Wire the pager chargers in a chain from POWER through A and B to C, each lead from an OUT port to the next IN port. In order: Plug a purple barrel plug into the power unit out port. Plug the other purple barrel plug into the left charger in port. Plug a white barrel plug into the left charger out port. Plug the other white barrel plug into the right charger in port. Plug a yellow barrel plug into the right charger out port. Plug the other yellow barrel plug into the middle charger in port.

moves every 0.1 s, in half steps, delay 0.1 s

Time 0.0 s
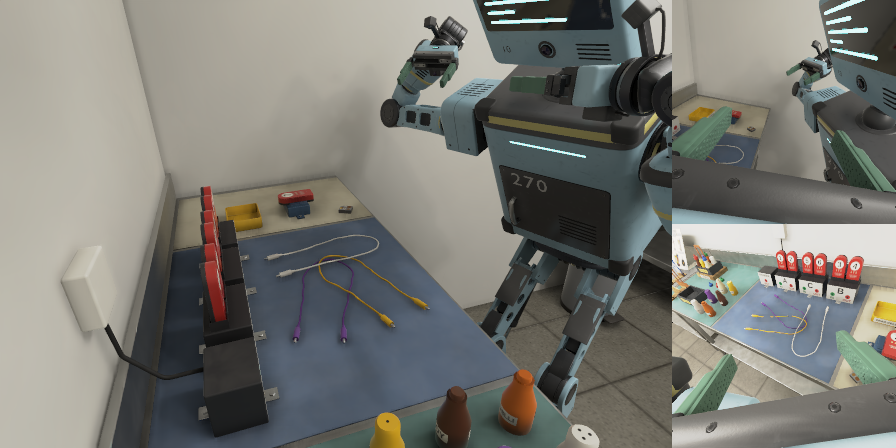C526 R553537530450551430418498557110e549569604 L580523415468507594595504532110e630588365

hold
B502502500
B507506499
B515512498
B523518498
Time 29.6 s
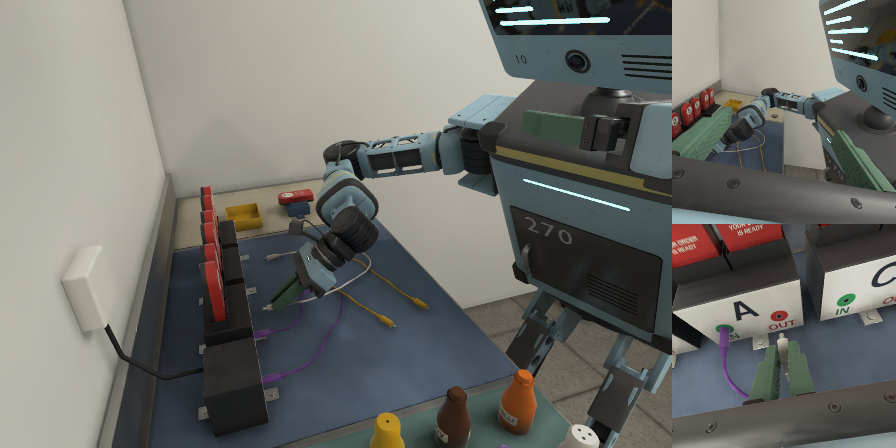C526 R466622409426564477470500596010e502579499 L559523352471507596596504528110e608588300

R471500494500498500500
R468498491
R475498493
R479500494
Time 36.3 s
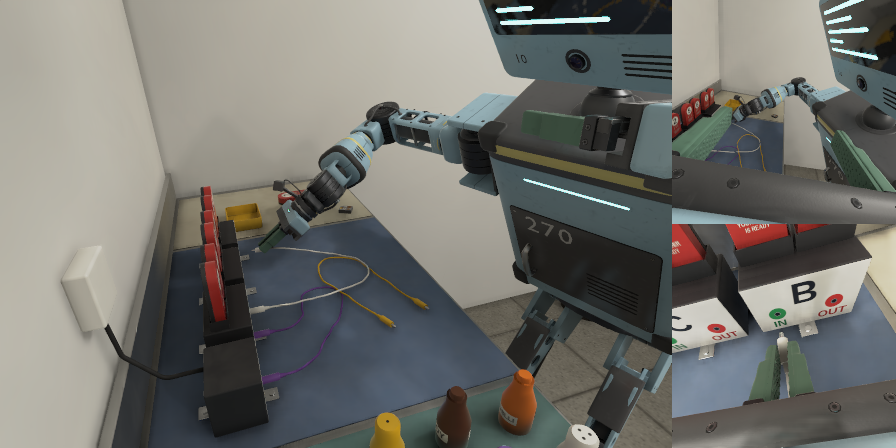C526 R449622466425562476470500595010e532563540 L559523352471507596596504528110e608588300

R469500489
R467500487
R472500490
R474498491
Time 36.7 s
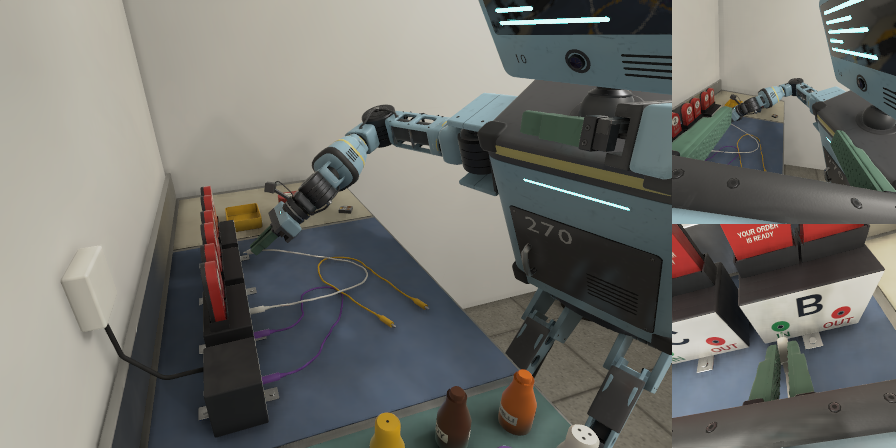C526 R443622464425562476470500595010e529564538 L559523352471507595596504529110e608588300

R477498493
R477500493
R472500492
R475500493
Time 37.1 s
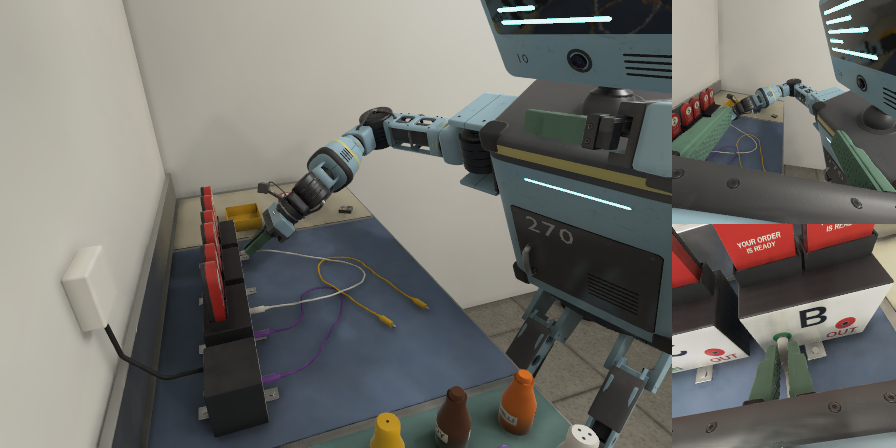C526 R440622463426563477470500595010e526566536 L560522352471507596596504528110e608588300

hold
hold
R493500498501500502500
R503500501500500500500
hold
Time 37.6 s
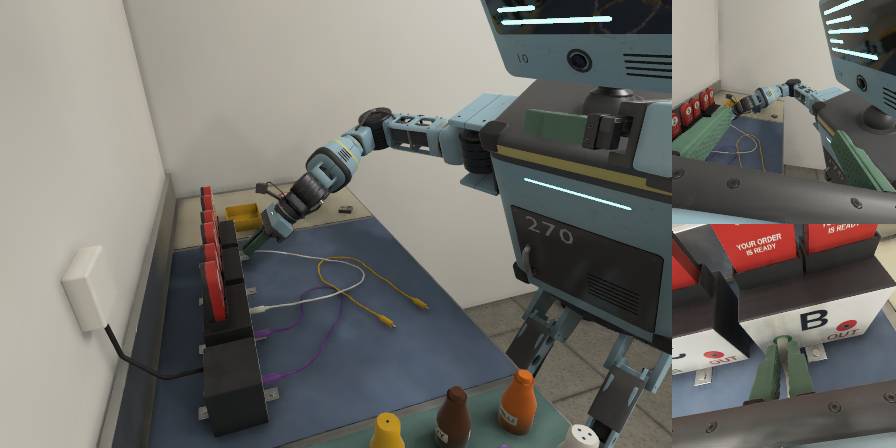C526 R440622463426563477470500595010e526566535 L560523352471507595596504529110e608588300

R502500499
R502500499
hold
hold
hold
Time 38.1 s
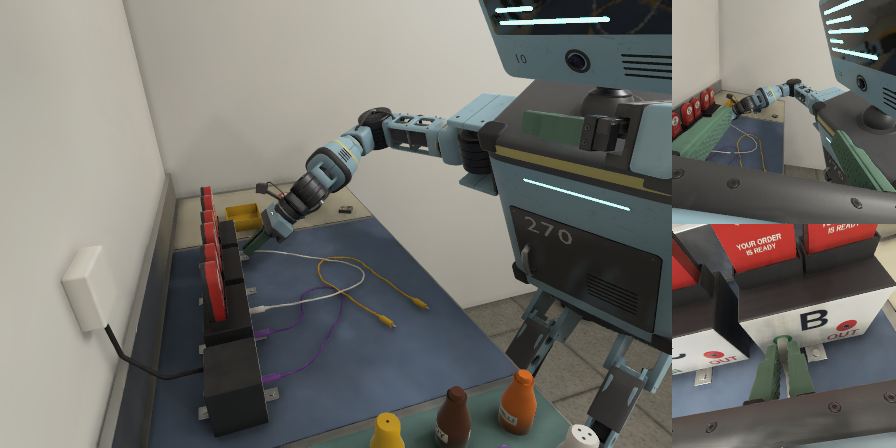C526 R440622463426563477470500595010e526566535 L559523352471507595596504529110e608588300

R502500499500500500522
hold
R503500501
hold
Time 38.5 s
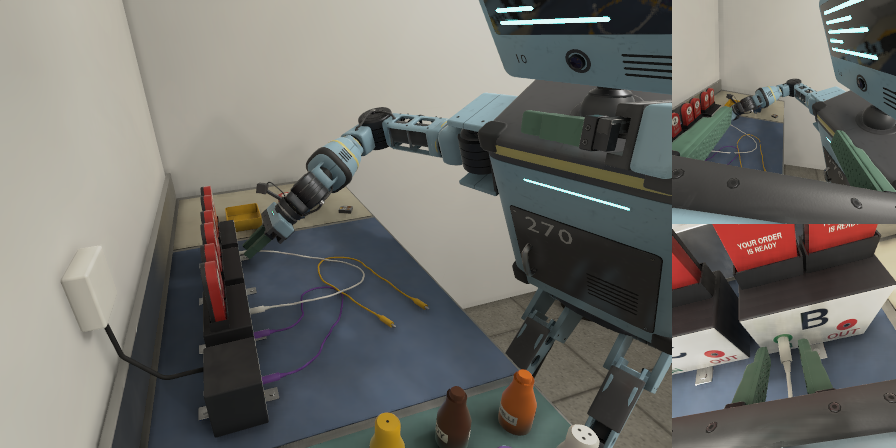C526 R440622463426563477470500595032e526566535 L559523352471507596596504528110e608588300

R507490502
R520472504
R540460500500490500500
R563464488499476498500
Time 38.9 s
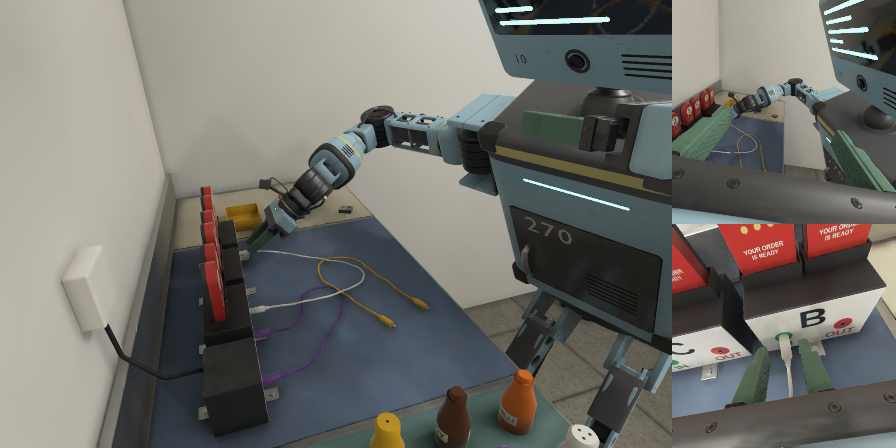C526 R443618464426563476469500595032e528565537 L559523352471507596596504528110e608588300

R581476470501460497500
R591492457501444497500e544486526
R595504449501438497500
R595506449501438497500
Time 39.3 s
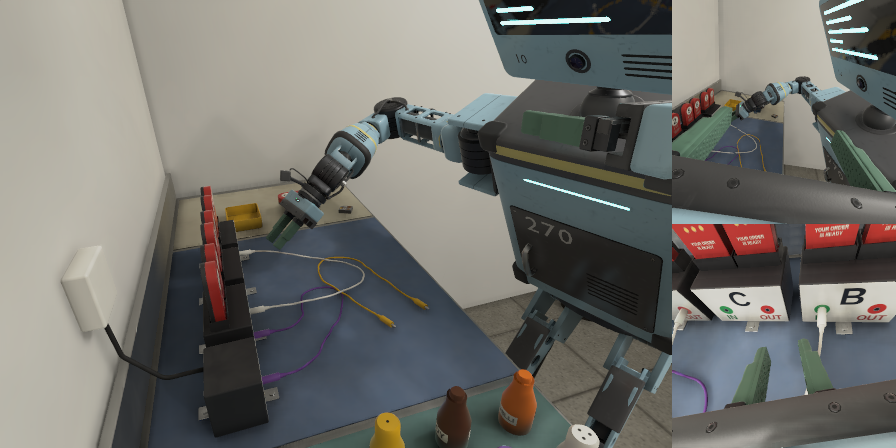C526 R461614457439564454440500580032e537560543 L559523352471507596596504528110e608588300

R594506452501438497500
R589504455502442499500
R587506458502444499500
R589508457501442497500
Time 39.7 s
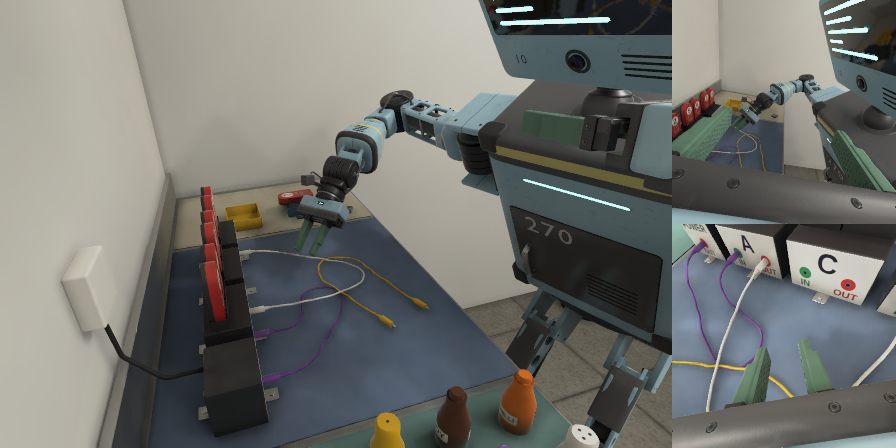C526 R481615447464566434412500547032e542556545 L559523352471507596596504528110e608588300

R595508455501440497500
R601506454502436499500
R603506453502434499500
R603506455504434499500
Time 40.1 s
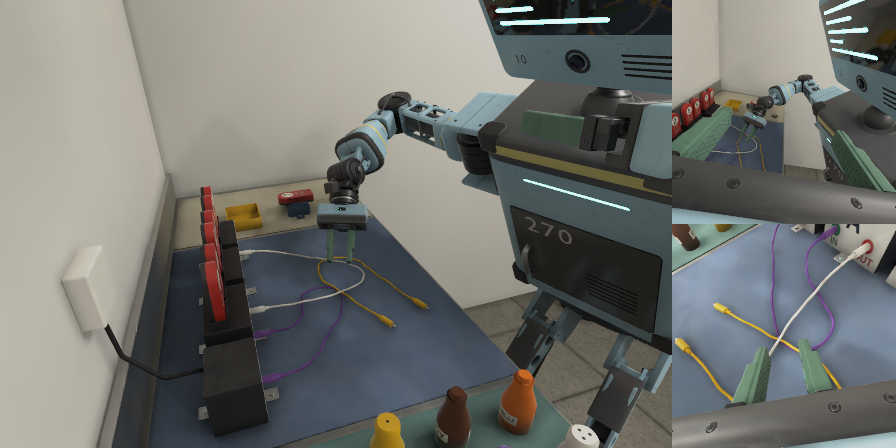C526 R501616438497566425400500504032e540557545 L559523352471507596596504528110e608588300

R602508457504436501500
R599506461503438501500
R592506467502442499500
R572504475502454499500
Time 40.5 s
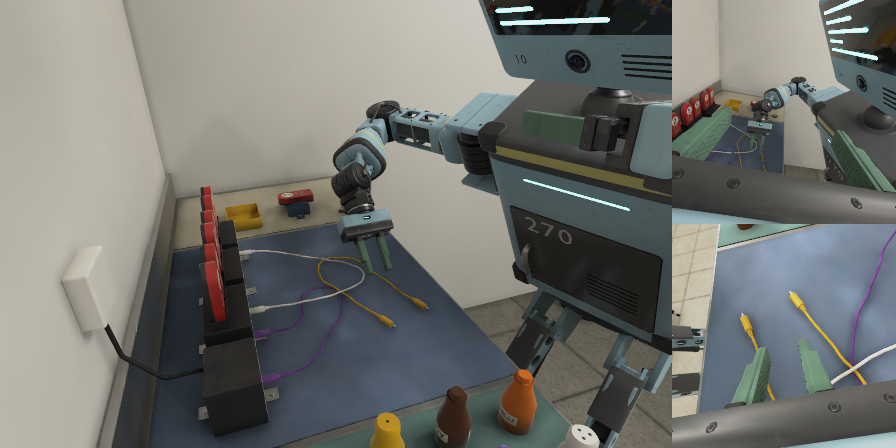C526 R523618430530568433409500459032e532562540 L559523352471507595596504528110e608588300

R547502483502470499500
R524502490500484500500
hold
hold
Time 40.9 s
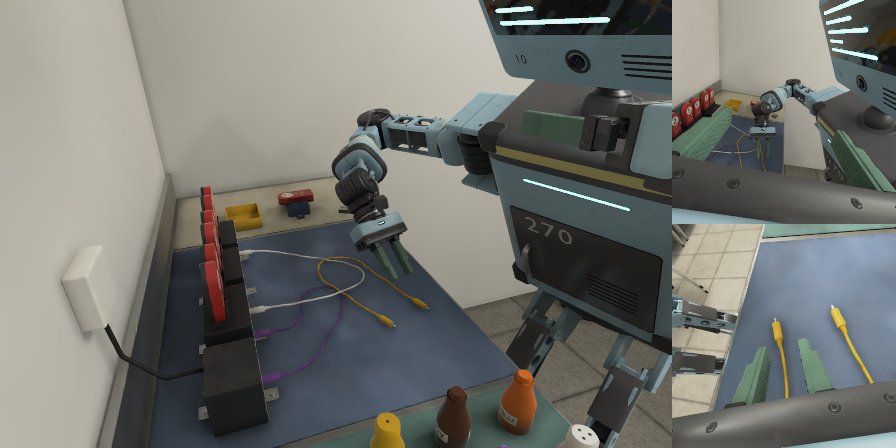C526 R532618427543568440419500442032e525566534 L559523352471507596596504528110e608588300

hold
R511510488500500500500
R526520477500498500500
R538530467500496500500
R541536462500494500500
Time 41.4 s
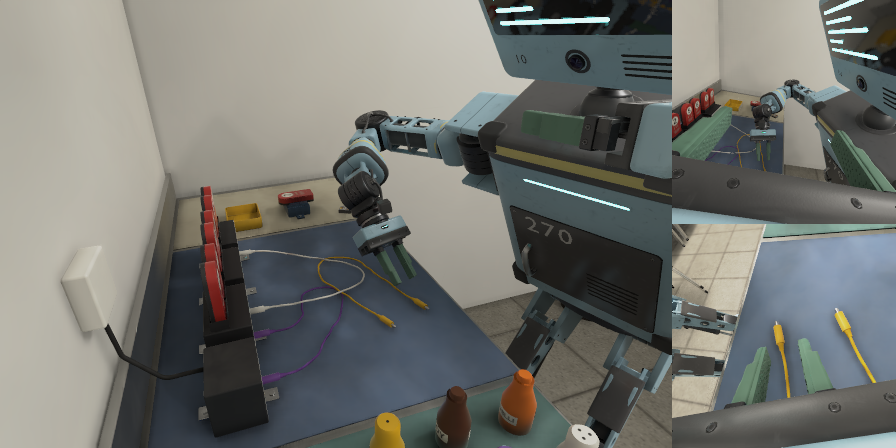C526 R534620425543568441419500441032e523568533 L559523352471507595596504528110e608588300

R533538471
R518538484
R506530494
R502522499
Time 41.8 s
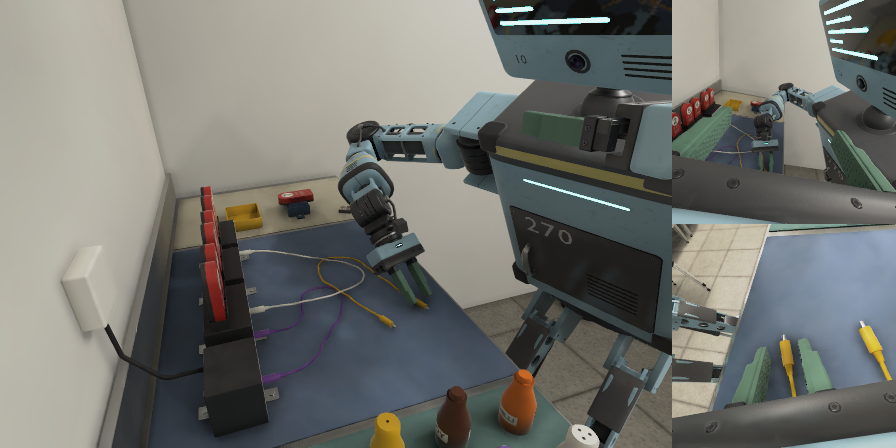C526 R541628419545568442421500439032e518574527 L559523352471507596596504528110e608588300

R500516500
R500516500503500501500
hold
hold
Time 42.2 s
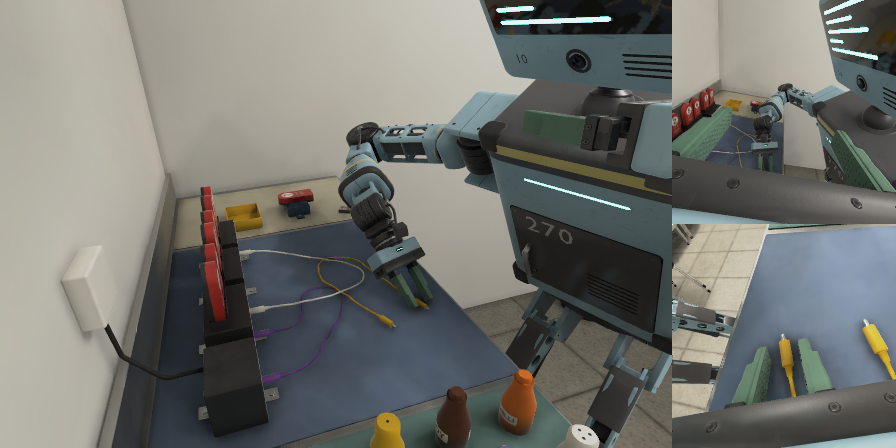C526 R541629418545567441421500439032e518574526 L560523352471507596596504528110e608588300

R500508500501500502468
R498500501500502500500
R492482502500504500500
R484462509500510500500
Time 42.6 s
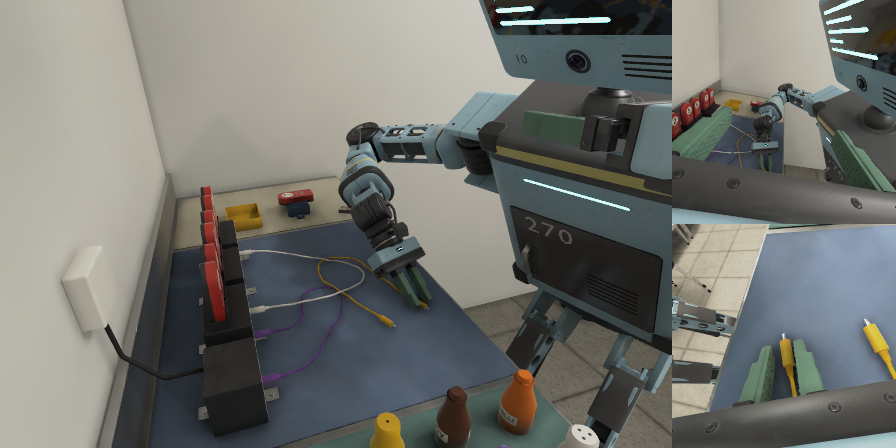C526 R541629419545567441420501440015e518574527 L559523352471507595596504528110e608589300

R465450523499522503500
R447454538498534501500
R428470550498544501500
R412490561500552500500
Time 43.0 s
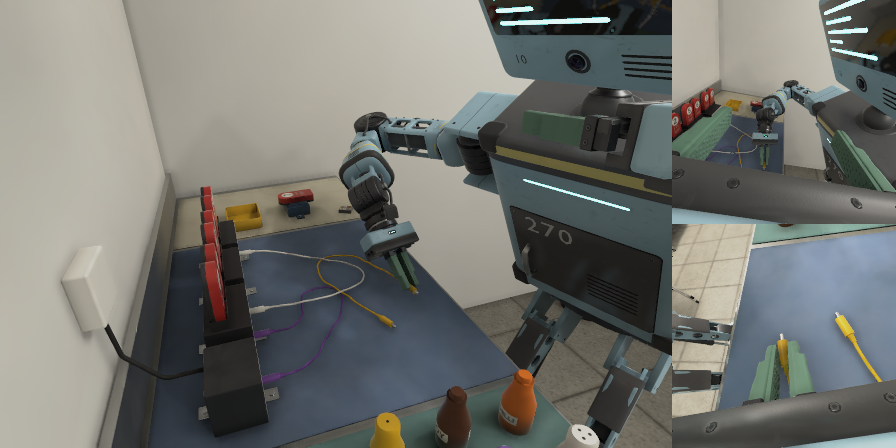C526 R534620423535567435412500453010e525567534 L559523352471507596596504528110e608588300

R406500567500556500500e574458548
R406502567498558501500e569466539
R408502567498558501500e560470529
R406502569500558500500e548470520
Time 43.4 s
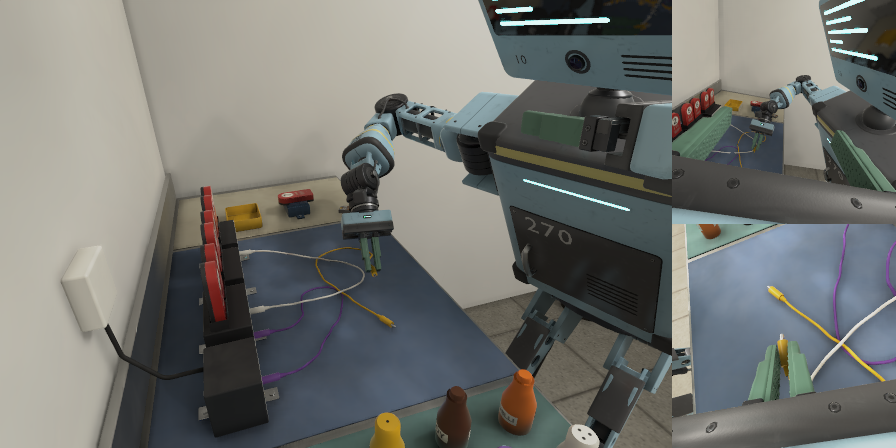C526 R515619436507567426400500491010e540557545 L559523352471507596596504528110e608588300

R407502571500556500500
R407500571499556503500
R413502569499554503500
R415500569500554500500e514488504
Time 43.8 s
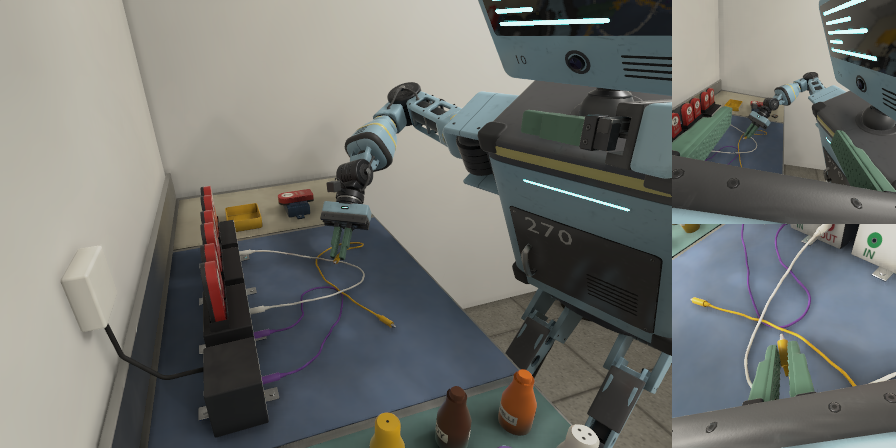C526 R495620451476567429406500533010e548551548 L559523352471507595596504529110e608588300

R413500569500554500500e516518510
R411502572498556501500e509530508
R411504576498558501500e504532507
R411502578500560500500
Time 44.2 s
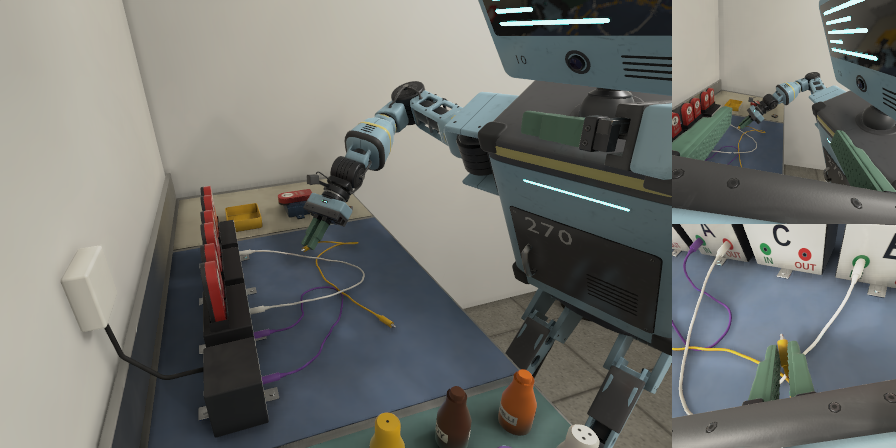C526 R476620465450566444426500567010e551552549 L559523352471507596596504528110e608588300

R412502574500558500500
R412502567501552502500
R416504545501540502500
R422506520500526500500
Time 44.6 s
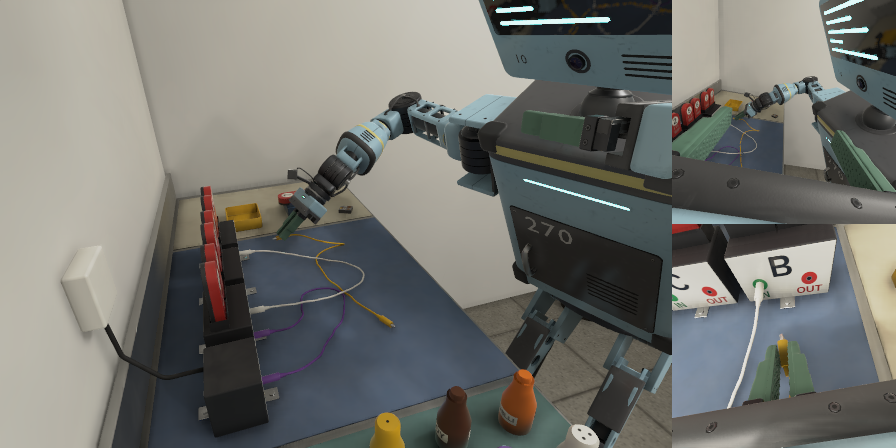C526 R457621481431566469459500591010e548559548 L559523352471507595596504529110e608588300

R435506501500514500500
R454504494
R475502493
R491502497
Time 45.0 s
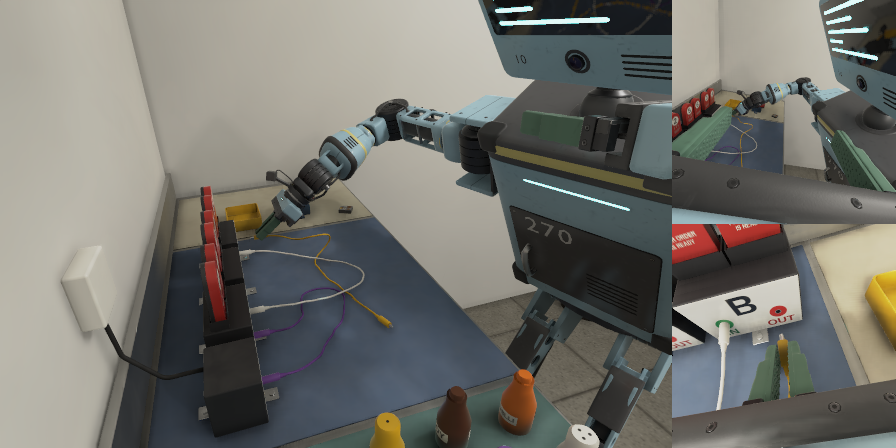C526 R443622483428566478471500596010e538562544 L559523352471507595596504529110e608588300

hold
hold
R486500496501498497500
R472498492503498495500
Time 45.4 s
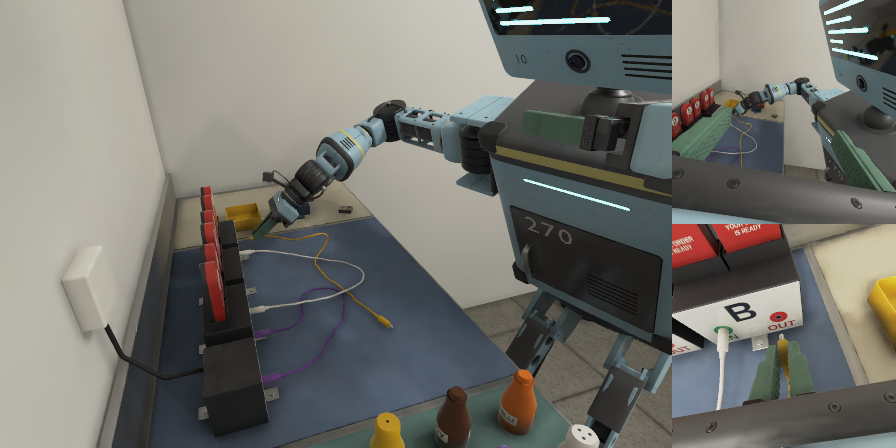C526 R441622482428566478471500596010e537562543 L559523352471507595596504529110e608588300

R470500491501498496500
R475500493
R477500495
R479498494
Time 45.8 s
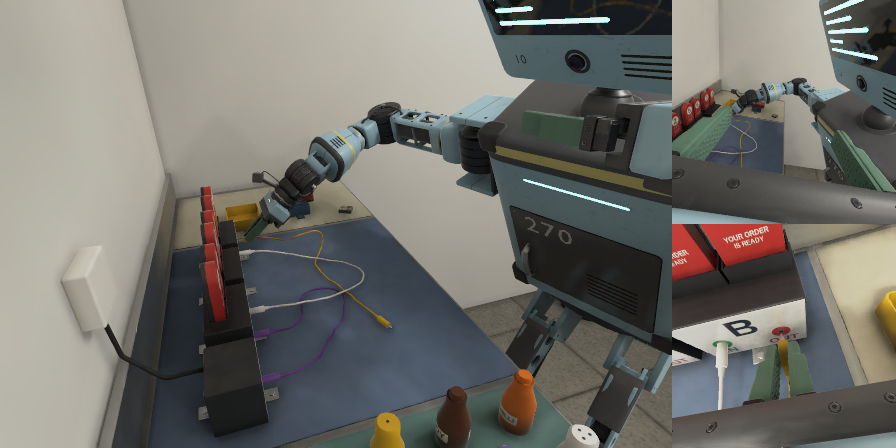C526 R436622481430568477469500595010e533563540 L559523352471507595596504529110e608588300

R477498493
R472498492501500502500
R472498492
hold
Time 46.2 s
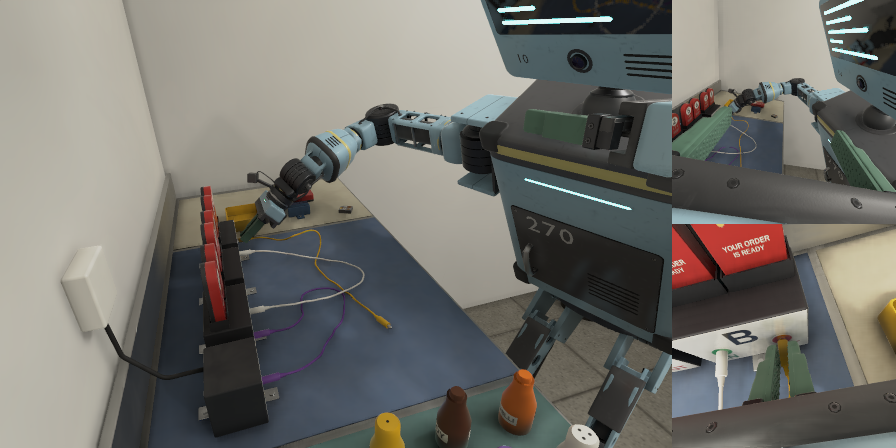C526 R433622480431569477469500595010e530564539 L560522352471507596596504528110e608588300

hold
hold
R493498498499500503500
R502500499500500500500
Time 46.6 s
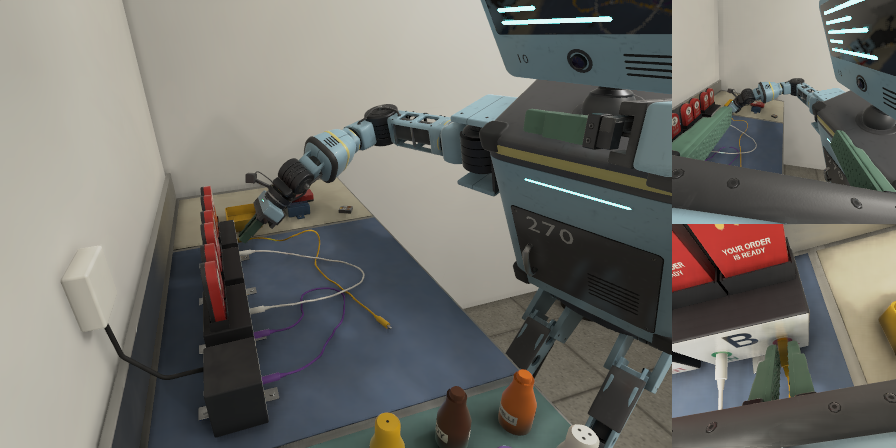C526 R433622480432570478469500595010e530564538 L560522352471507596596504528110e608588300

R504500501
hold
hold
R502500499500500500522
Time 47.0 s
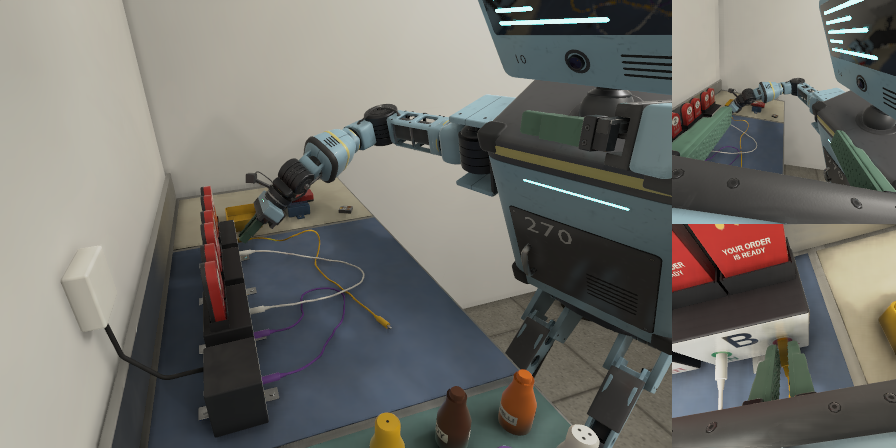C526 R433622480432569478469500595010e530564539 L559523352471507595596504529110e608588300

hold
hold
hold
R507490502
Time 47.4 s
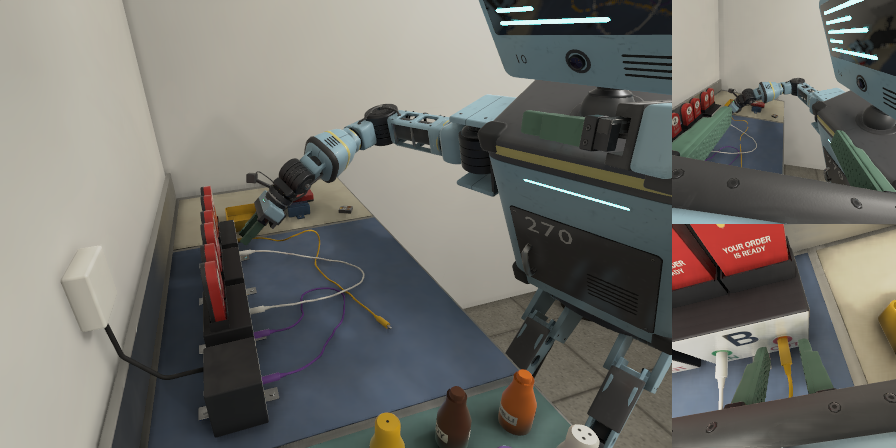C526 R434622480431569478469500595032e530564539 L559523352471507596596504528110e608588300

R518472505
R538460494500490500500
R557464474500476500500
R570476449500460500500
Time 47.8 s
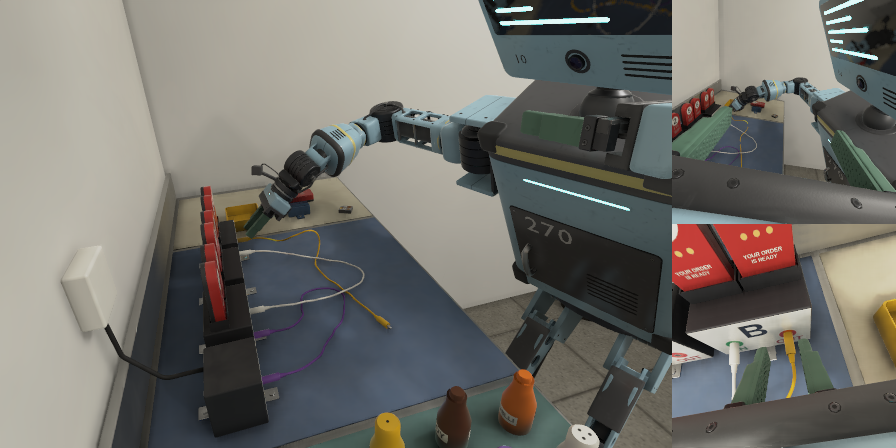C526 R439616479433569475464500593032e534562541 L559523352471507596596504528110e608588300

R577492425500446500500e523498514
R579502412500438500500
R583504409500436500500
R583506411499434498500
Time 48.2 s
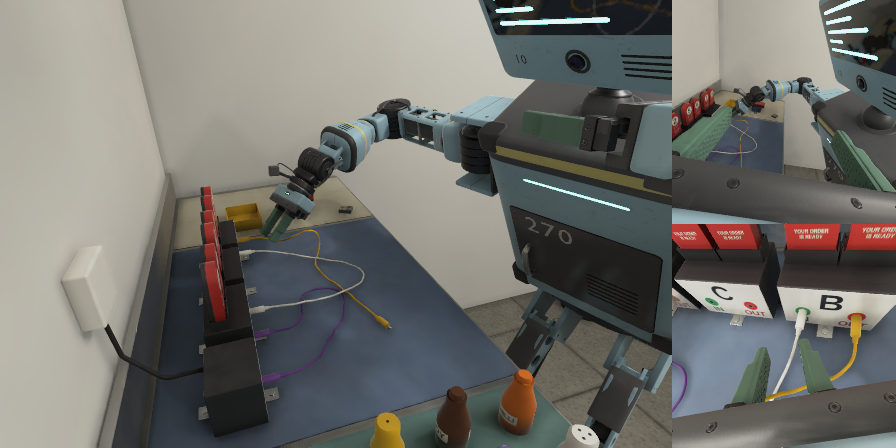C526 R456614464447569451431499573032e539561544 L559523352471507596596504528110e608588300

R585506410497434499500
R585506410500434500500
R586506414500436500500
R587506416500436500500
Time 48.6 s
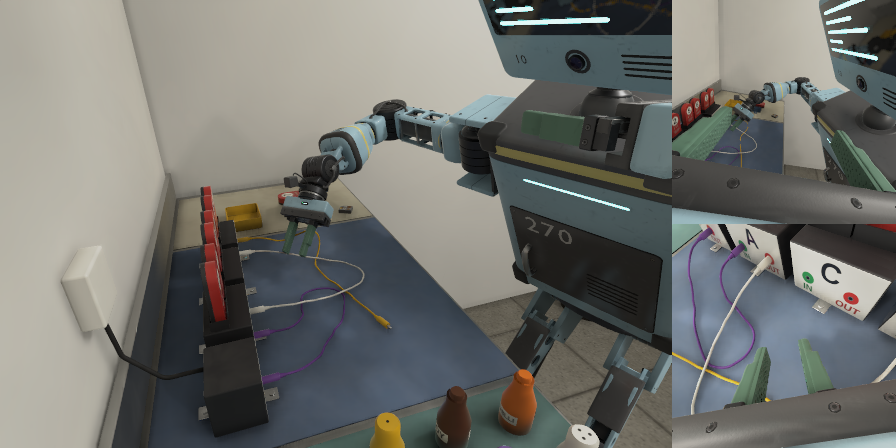C526 R474615445476569432405500533032e536561543 L559523352471507596596504528110e608588300

R587506416500436500500
R586504419500436500500
R586504421500436500500
R583506424499438498500
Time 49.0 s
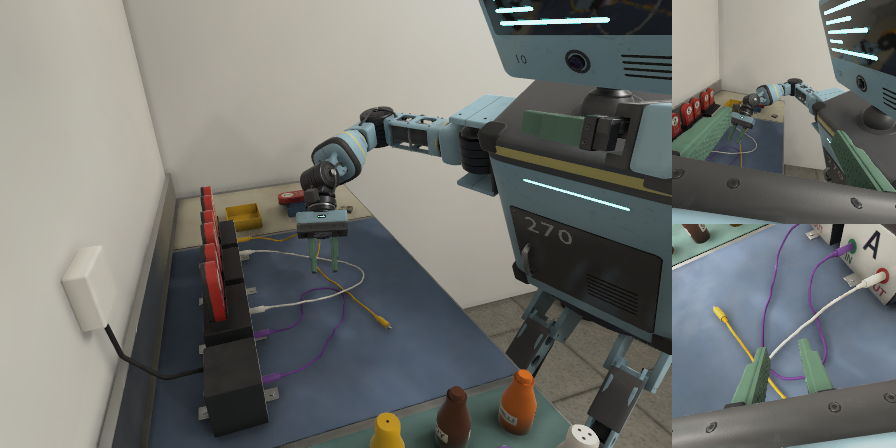C526 R493616428510569428401500486032e527565536 L559523352471507595596504528110e608588300

R578506429499442498500e438514436
R564504444500452500500
R544500461500466500500
R526502477500480500500
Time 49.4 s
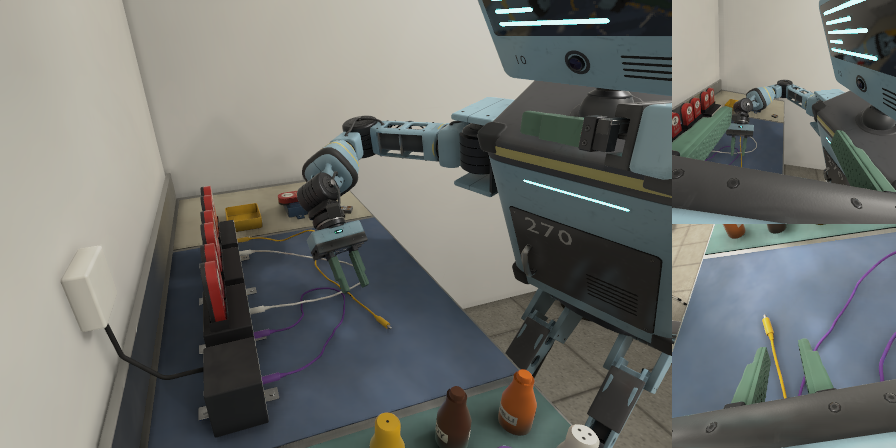C526 R509617415537568437414500449032e514568523 L559523352471507596596504528110e608588300

hold
R502500499
hold
hold
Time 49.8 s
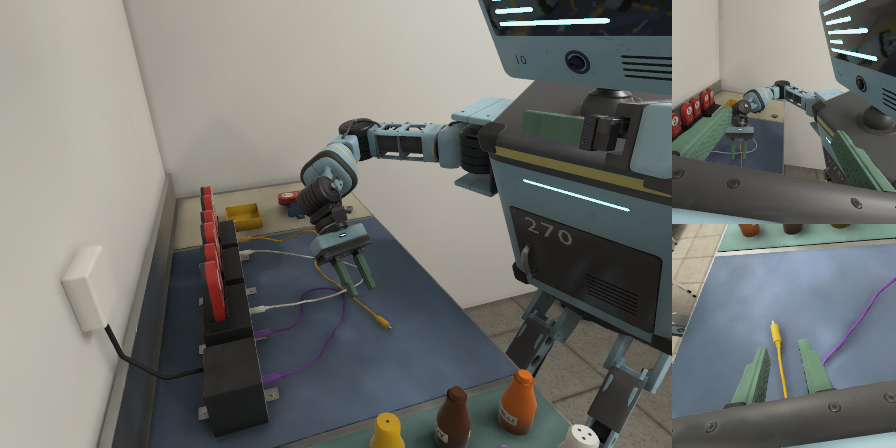C526 R511617413541568439417500444032e512569520 L559523352471507596596504528110e608588300

R512510490500496500500
R527520479500494500500
R538530469500492500500
R542536466500492500500
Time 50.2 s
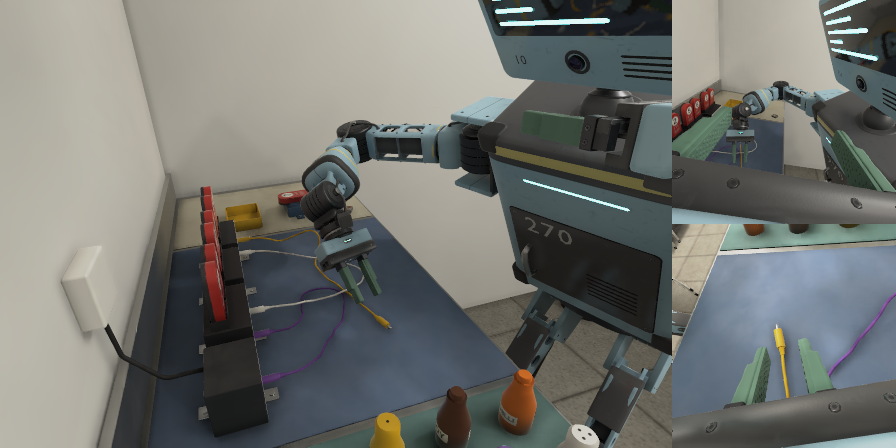C526 R515620410542568441419500442032e510570518 L559523352471507596596504528110e608588300

R531538473500494500500
R519536486
R506528494
R502520499
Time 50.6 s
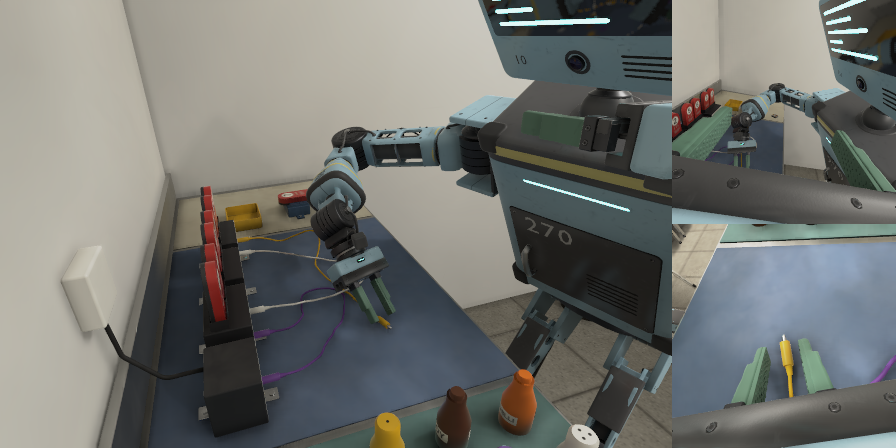C526 R521628405545568442421500439032e507573513 L559523352471507596596504528110e608588300

R500512500
hold
hold
hold
R500504500500500500467
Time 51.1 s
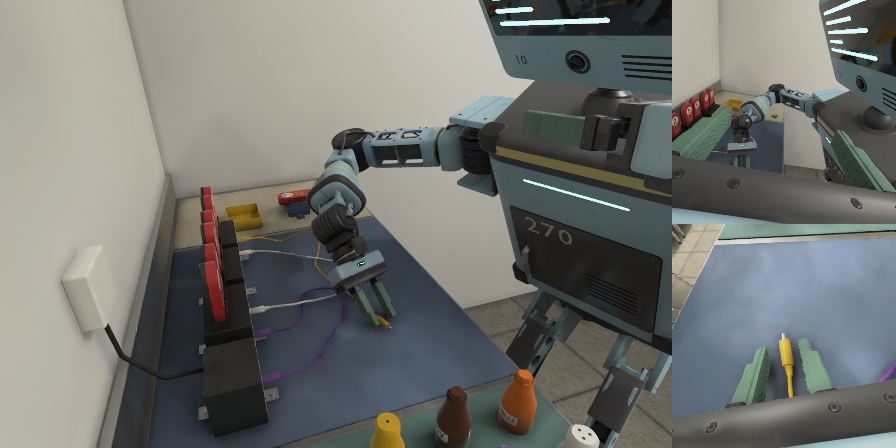C526 R521629405545568442421500439033e507574512 L560523352471507596596504528110e608588300

R500498500
R496480499500504500500
R488460502500512500500
R473450508498528501500
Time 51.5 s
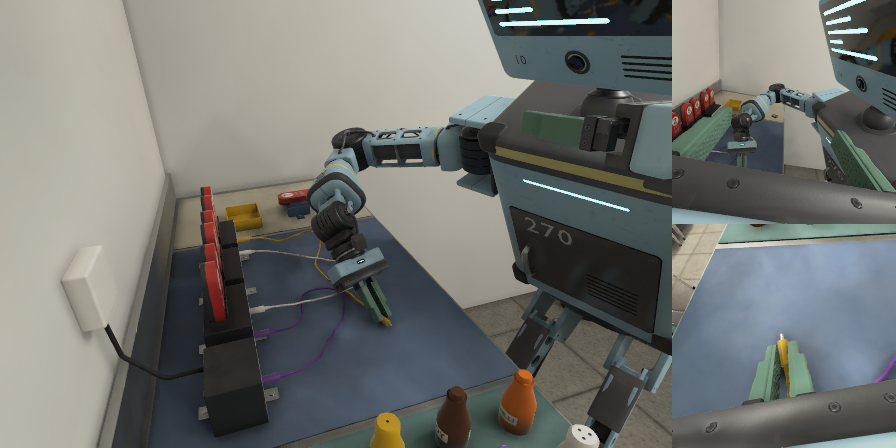C526 R520626405544568441420501440010e507574513 L559523352471507595596504529110e608589300

R459456515498544501500
R448472521498554501500
R444492522498558501500
R443500524498560501500
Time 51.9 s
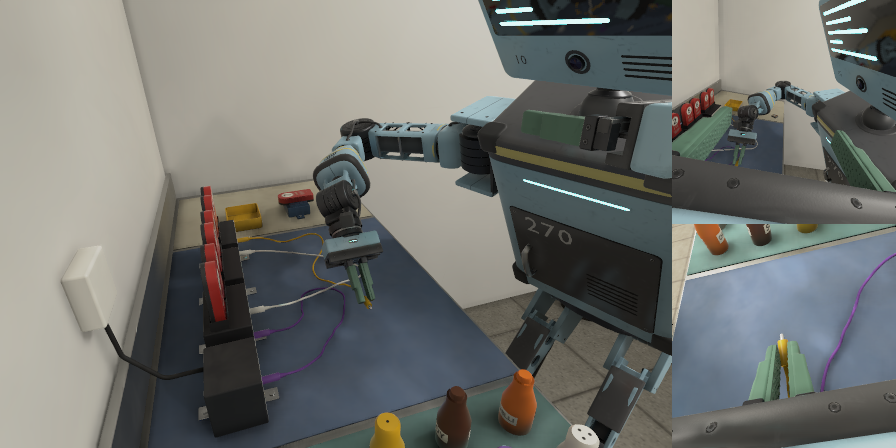C526 R511619408522568430405500470010e513569521 L559523352471507596596504528110e608588300

R443502526499562498500
R441502527499562498500
R443502526498560501500
R442502529498560501500
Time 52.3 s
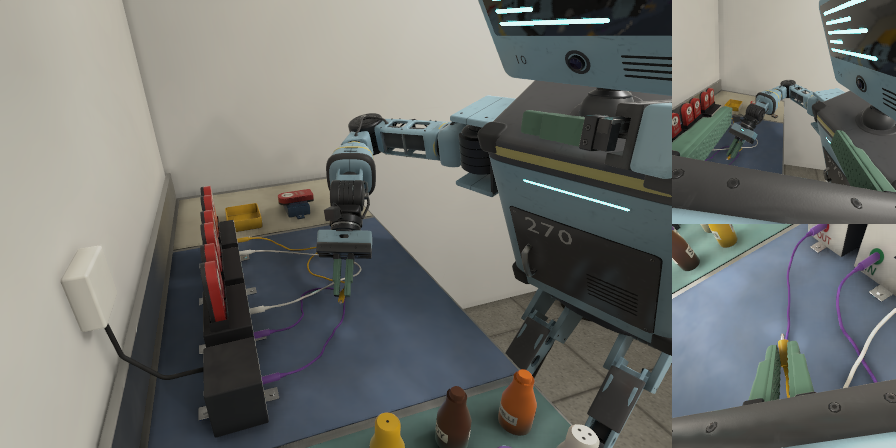C526 R499620414490567427401500514010e519568528 L559523352471507596596504528110e608588300

R441500531500562500500
R441502533500562500500
R441500531498564501500e488500489
R441502533498564501500
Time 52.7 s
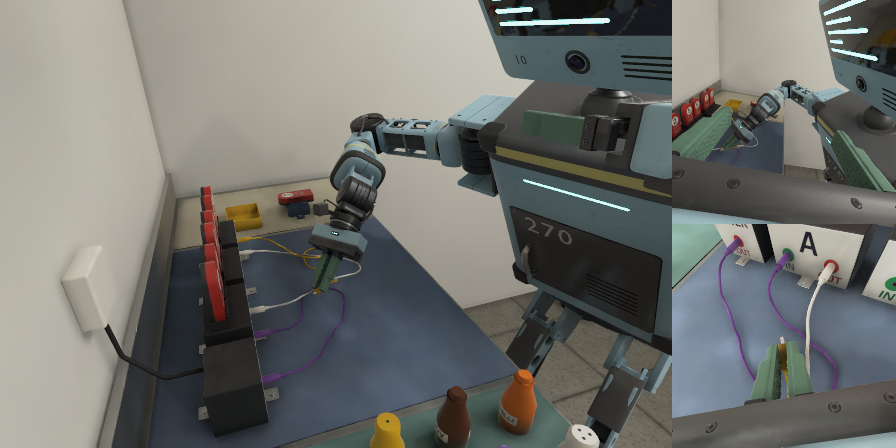C526 R486620420459567439417500556009e520568530 L559523352471507596596504528110e608588300

R442500535499564503500
R444502536500562500500
R444502534500560500500
R435504520500548500500
